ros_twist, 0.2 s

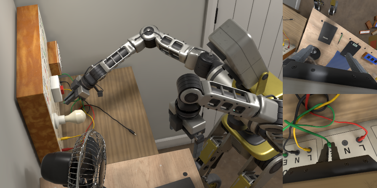R 589 -529 90, 72 -22 -66, 29 96 0, 10. L 437 162 472, 0 0 -100, 0 100 0, 110. Base. Camera 870 705 1367, -33 -61 -72, -87 50 -2

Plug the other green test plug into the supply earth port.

right_twist: {linear: {x: 0.046, y: -0.011, z: -0.017}, angular: {x: 0.00, y: 0.00, z: 0.00}}
right_gripper: {position: 0.000}
left_twist: {linear: {x: 0.000, y: 0.000, z: 0.000}, angular: {x: 0.00, y: 0.00, z: 0.00}}
left_gripper: {position: 0.110}
cmd_vel: {linear: {x: 0.000, y: 0.000}, angular: {z: 0.00}}
